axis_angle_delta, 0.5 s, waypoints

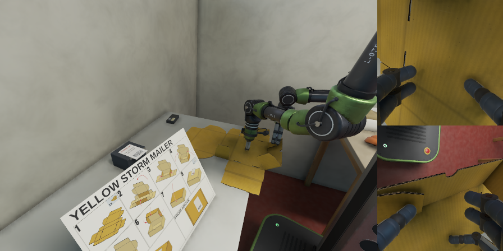R 291 -103 72, -8 49 -87, -15 85 50, 60, tips 0 -39 145, 12 38 147, -12 38 147. L 418 -56 39, 20 -48 -85, -32 79 -52, 59, tips 0 39 146, 12 -38 147, -12 -38 147. Base. Camera 175 776 582, 54 -69 -48, -79 -61 0

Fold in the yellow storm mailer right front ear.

right position: 1.8 -2.0 1.9; rotation: 0.23 0.02 -0.97 10.6; gripper: 6.1; thumb: 0.0 -0.2 0.1; index: 0.0 0.0 0.0; middle: 0.0 0.0 0.0
left position: -0.2 0.1 -0.8; rotation: -0.98 -0.14 -0.13 0.7; gripper: 7.4; thumb: 0.0 1.5 0.1; index: 0.0 0.0 0.0; middle: 0.0 0.0 0.0
base: 0.0 0.0 0.0
